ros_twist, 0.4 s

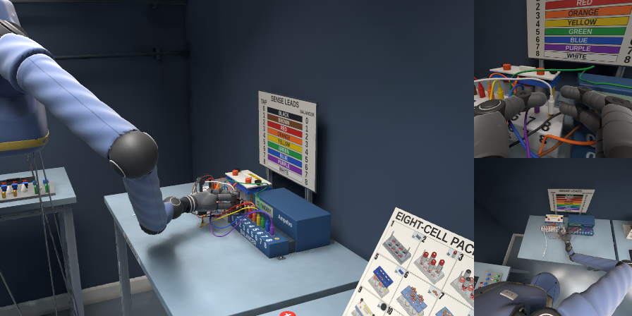R 773 -257 99, 96 27 -6, 27 -96 0, 21, tips 0 -22 159, 15 21 160, -15 22 160. Base. Camera 88 -1854 690, 39 89 -25, 91 -41 -2

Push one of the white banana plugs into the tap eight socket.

twist: {linear: {x: 0.024, y: 0.006, z: -0.008}, angular: {x: 0.00, y: 0.00, z: 0.00}}
gripper: {position: 0.019}
thumb: {thumb_x: 0.000, thumb_y: 0.000, thumb_z: 0.000}
index: {index_x: 0.000, index_y: -0.003, index_z: 0.000}
middle: {middle_x: 0.000, middle_y: 0.000, middle_z: 0.000}
cmd_vel: {linear: {x: 0.000, y: 0.000}, angular: {z: 0.000}}
